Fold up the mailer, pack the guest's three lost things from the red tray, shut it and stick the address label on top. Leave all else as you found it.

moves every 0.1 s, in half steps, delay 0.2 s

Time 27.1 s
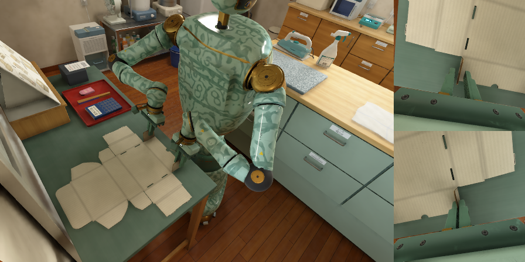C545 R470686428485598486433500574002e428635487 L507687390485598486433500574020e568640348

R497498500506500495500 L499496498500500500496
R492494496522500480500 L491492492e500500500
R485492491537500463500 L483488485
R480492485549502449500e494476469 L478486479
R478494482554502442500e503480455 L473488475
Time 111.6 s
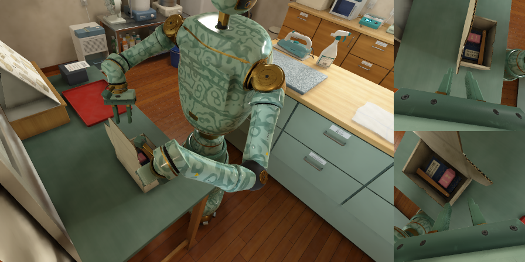C545 R445655415515592465402509482037e429639497 L482649351469587539576498565026e561636346

R451462480480436500495e495488474
R460474465483446501500e499490453
R472486458488464501500
R486498463496484501500
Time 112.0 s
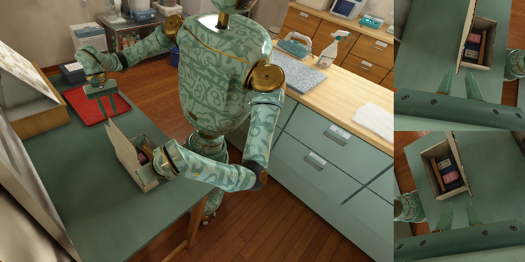C545 R435648413530588463418504443028e428637495 L482649351469587539576498565026e561636346

R496504475
R500502490
hold
hold
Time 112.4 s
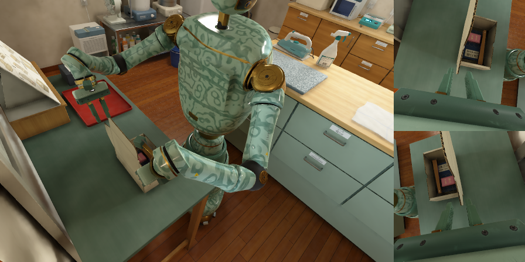C545 R432648406535587464425502433028e429636487 L482649351469587539576498565026e561636346

R513524490 L493524511
R524548481 L486548524
R524552479 L483552526
R518540484e529532488 L486540518498498501500
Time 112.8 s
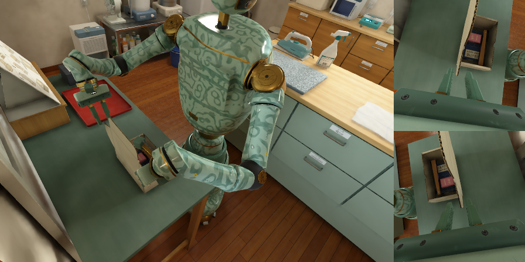C545 R434651404534587464425502434028e430637486 L481653352469587539576498566026e560637347

R511524491 L491526512
R506512495 L496512508
R504506499 L498504504
R503502500500500500473 L498500501500500500474
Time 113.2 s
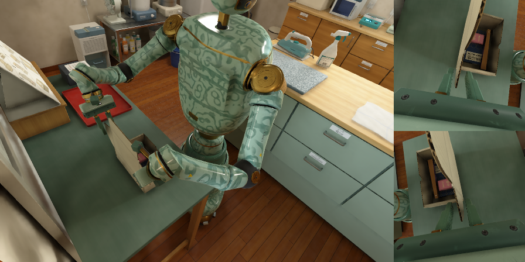C545 R437659401534587464425502434028e435644483 L479661356468587538575498566026e559644352

L500500500
hold
hold
R501498502500502500500 L501500502500498500500
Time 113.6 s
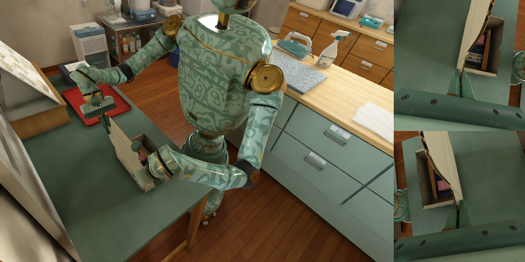C545 R437659401534587464425502434003e436644483 L478661356468587539575498566002e559644352

R502498503500516500500 L504500505498486501500e509514508
R507498505502532499500 L505500506498468501500
R512498509502554499500 L509500511498446501500
R516498508502572499500e516522530 L510500515498428501500e537530522
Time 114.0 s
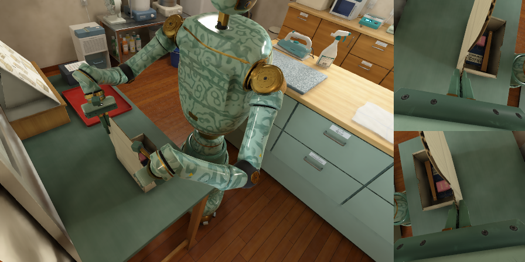C545 R437659401529587460418501443002e436646485 L479661357464587534567498575002e561646353

R519498505503584500500e520524520 L509498518498416501500e531530526
R521498504504588499500e515514503 L506498518499412498500e517522522
R520500500503584500500e512508486 L501500517497414500500e500514516
R516500498503576500500e509504473 L498500517497424500500e486510514
